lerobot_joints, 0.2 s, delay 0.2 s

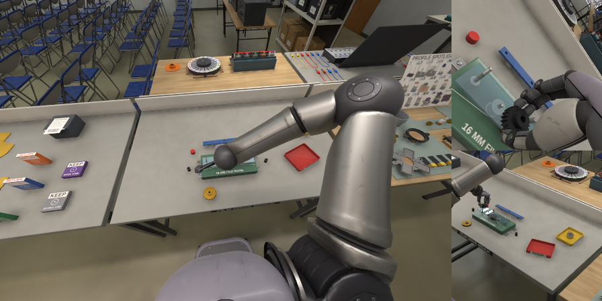R joints 124 26 43 129 53 57 -65, 438 -31 927, 1 0 -100, 100 0 1, 26, tips 13 19 105, 20 57 106, 6 58 105, -8 35 50. Torso joints 788. Base. Head -8 55. Camera 122 -11 1450, 57 -8 -82, -14 -99 0
{"j1.pos": 124.4, "j2.pos": 25.9, "j3.pos": 43.2, "j4.pos": 128.6, "j5.pos": 53.4, "j6.pos": 56.8, "j7.pos": -64.7, "grip.pos": 32, "thumb_x.pos": 12.6, "thumb_y.pos": 19.3, "thumb_z.pos": 104.6, "index_x.pos": 20.1, "index_y.pos": 57.0, "index_z.pos": 105.6, "middle_x.pos": 5.5, "middle_y.pos": 58.0, "middle_z.pos": 105.4, "ring_x.pos": -8.4, "ring_y.pos": 34.7, "ring_z.pos": 50.1, "t1.pos": 788.3, "forward.pos": 0.0, "left.pos": 0.0, "turn_left.pos": 0.0, "pan.pos": -7.9, "tilt.pos": 55.0}

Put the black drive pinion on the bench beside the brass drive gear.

{"j1.pos": 114.5, "j2.pos": 5.2, "j3.pos": 52.9, "j4.pos": 123.8, "j5.pos": 56.0, "j6.pos": 67.7, "j7.pos": -50.0, "grip.pos": 13, "thumb_x.pos": 12.6, "thumb_y.pos": 27.3, "thumb_z.pos": 103.6, "index_x.pos": 19.2, "index_y.pos": 53.0, "index_z.pos": 104.7, "middle_x.pos": 5.5, "middle_y.pos": 53.0, "middle_z.pos": 104.4, "ring_x.pos": -8.4, "ring_y.pos": 35.7, "ring_z.pos": 48.1, "t1.pos": 788.3, "forward.pos": 0.0, "left.pos": -0.2, "turn_left.pos": 0.0, "pan.pos": -7.8, "tilt.pos": 54.9}
